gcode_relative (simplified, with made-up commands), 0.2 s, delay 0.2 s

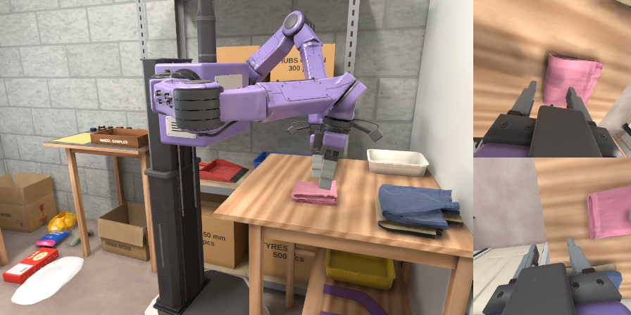R 484 -198 122, -14 -2 -99, -15 99 0, 58. L 420 28 60, 2 -15 -99, 15 -98 15, 61. Base. Camera 607 -962 393, -41 87 -28, 91 43 -1

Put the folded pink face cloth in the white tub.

T2 G91 G1 X0.4 Y-0.5 Z-11.0
